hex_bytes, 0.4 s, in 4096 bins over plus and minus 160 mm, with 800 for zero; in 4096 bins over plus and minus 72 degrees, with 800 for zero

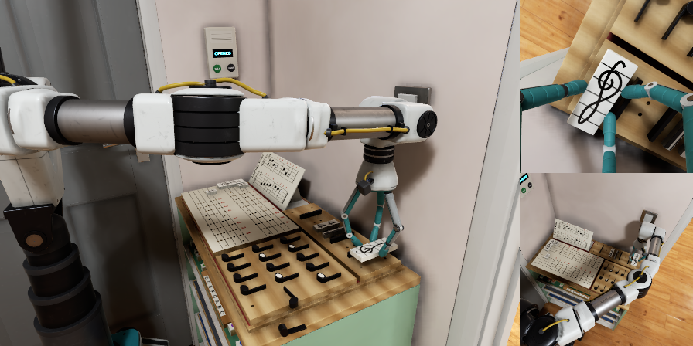R 233 404 604, 0 100 -1, -41 1 91, 41, tips 0 -32 200, 19 16 198, -18 16 199. Base. Camera 1249, -2 34 94, 100 5 0

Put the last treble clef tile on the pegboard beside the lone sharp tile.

84588D7DC800800800E078008207FA7B47F27E984B7F47E9800800800
